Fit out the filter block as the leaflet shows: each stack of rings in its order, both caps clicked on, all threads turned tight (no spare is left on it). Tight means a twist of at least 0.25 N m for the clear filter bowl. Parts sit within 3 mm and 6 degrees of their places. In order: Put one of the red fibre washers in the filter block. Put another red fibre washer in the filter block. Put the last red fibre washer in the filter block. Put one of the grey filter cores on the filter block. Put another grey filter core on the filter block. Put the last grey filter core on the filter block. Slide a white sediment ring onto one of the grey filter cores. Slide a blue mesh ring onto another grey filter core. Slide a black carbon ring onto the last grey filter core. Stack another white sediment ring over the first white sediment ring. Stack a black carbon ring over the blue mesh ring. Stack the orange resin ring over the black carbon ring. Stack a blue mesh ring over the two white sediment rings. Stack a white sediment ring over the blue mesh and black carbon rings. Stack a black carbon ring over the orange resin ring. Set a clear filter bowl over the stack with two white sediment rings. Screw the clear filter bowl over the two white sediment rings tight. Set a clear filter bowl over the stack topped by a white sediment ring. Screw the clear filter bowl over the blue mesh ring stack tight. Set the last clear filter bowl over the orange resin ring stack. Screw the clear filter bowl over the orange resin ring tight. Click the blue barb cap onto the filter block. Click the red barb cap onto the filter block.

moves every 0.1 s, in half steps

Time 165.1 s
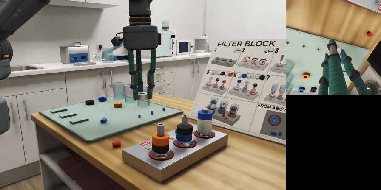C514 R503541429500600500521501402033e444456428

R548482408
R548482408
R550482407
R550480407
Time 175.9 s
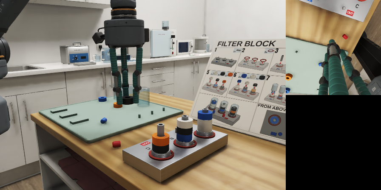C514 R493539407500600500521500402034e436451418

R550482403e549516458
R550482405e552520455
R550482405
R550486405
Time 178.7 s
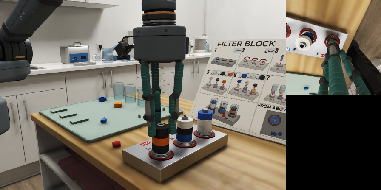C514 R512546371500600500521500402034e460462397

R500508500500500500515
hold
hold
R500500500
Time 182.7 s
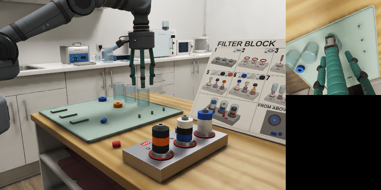C514 R502545490500600500588500453067e452470458

R500532500
R500532500
R502530500
R500518500
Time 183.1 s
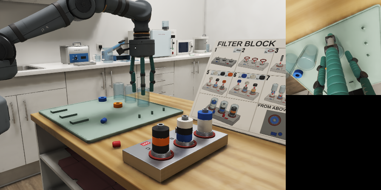C514 R502551490500600500588500453067e452473459

R500506500
hold
R500500500500500500478
hold
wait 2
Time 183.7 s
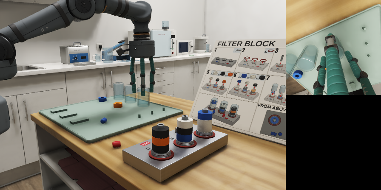C514 R502552490500600500588500453066e452474459

hold
hold
hold
hold
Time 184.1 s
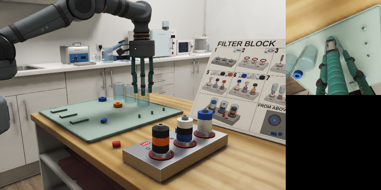C514 R502552490500600500588500453051e452474459

hold
R500500500500500500493
R500500500500500500504
hold
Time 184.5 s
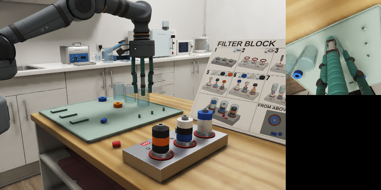C514 R502552490500600500588500453050e452474459

hold
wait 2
R503474494500498500500
R509450483500496500500
R518446454500492500500
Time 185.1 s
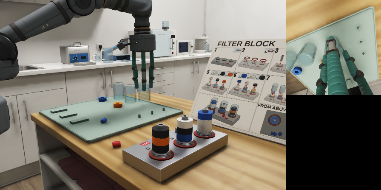C514 R503545487500600500589500455050e453471457

R530458427500488500500
R539468410500486500500
R540476406500486500500e522482450
R540478408500486502500e524490450
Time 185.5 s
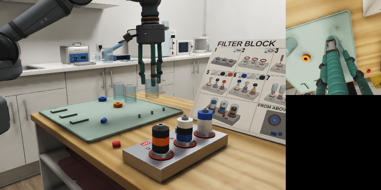C514 R511538468500600501594500465050e456464447

R540476408498486500500
R540476408498486500500
R540478406498486500500
R540476406498486500500
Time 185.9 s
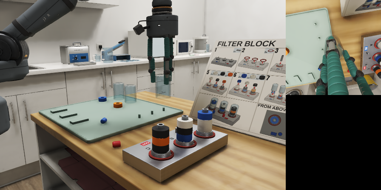C514 R520533448500600500597500476050e462461436

R540476408500486500500
R540476408500486500500
R540478408500486500500
R540478408500486500500
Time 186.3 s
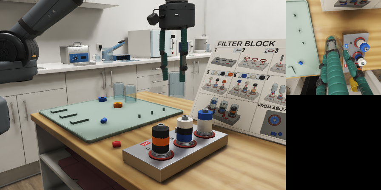C514 R529528428500600500599500487050e469459424

R540478408500486500500e541506444
R540476406500486500500e543508440
R540478408500486500500e543508436
R539488412500486500500
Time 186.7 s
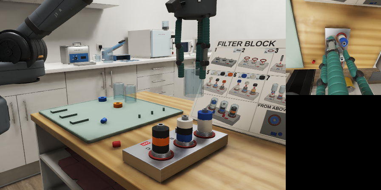C514 R538523408500600500600500498050e479460411

R534500425500488498500
R522518452500492498500
R508530479
R502522496498498500500
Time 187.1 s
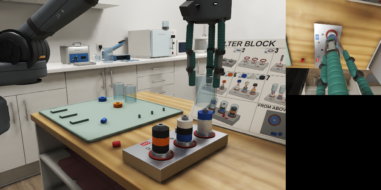C514 R541527398500600501600500503050e484462403

hold
hold
R500500498
R500502500
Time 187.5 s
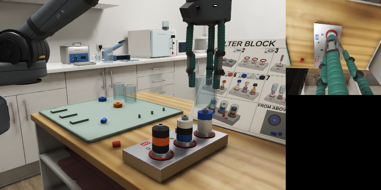C514 R542528398500600500600500503050e484463403

R500512500
R502524498
R500538498
R500546500
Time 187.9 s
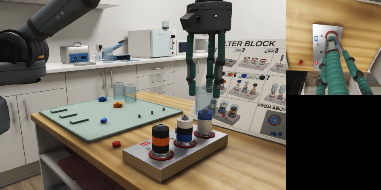C514 R542534398499600500600501503050e484464404

R500548502
R500544500e497520508
R500530498e497518506
R500516500
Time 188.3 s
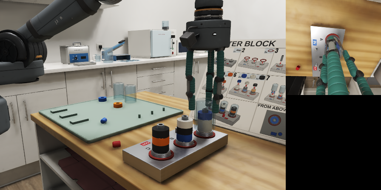C514 R542542398500600500600500503050e484468405

R500510500
R500510500
R500506500
R500506500
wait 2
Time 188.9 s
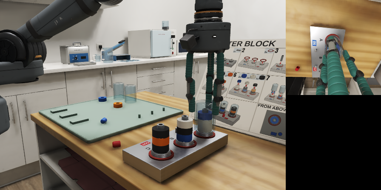C514 R542543398500600500600500503050e484469405

R500506500500522500500
R500504500500562500500
R500504500500590500500
R500504500500598498500
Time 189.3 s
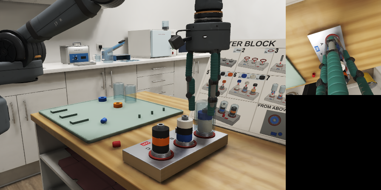C514 R542543398500600500590500456050e484470406

R500504500500600498500
R500504500502600500500
R500504500502600500500
R500502500502600498500
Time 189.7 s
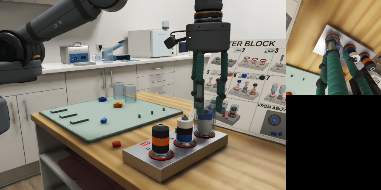C514 R542543398500600500536500407050e484473406

R498502500502600498500
R498504500502600498500
R498502500502600498500
R498502500502600500500
